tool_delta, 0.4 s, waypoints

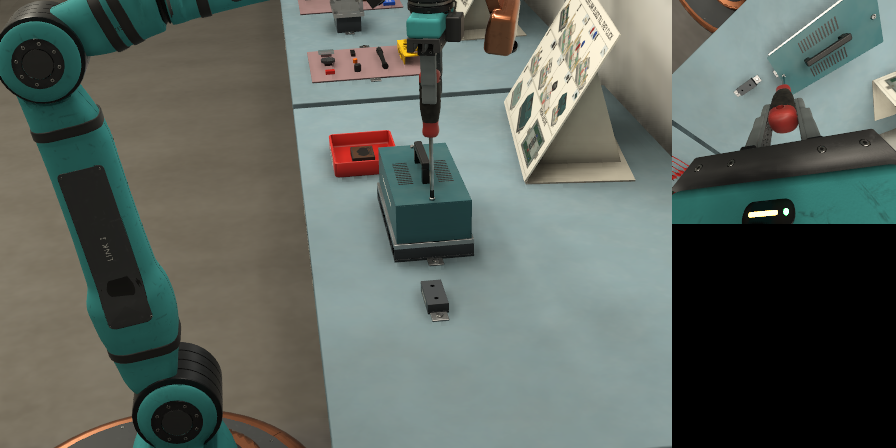R 112 513 1495, 0 100 0, 27 0 96, 31. Base. Camera 782, -2 43 90, 100 5 0

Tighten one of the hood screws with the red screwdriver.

R500500503500500514491
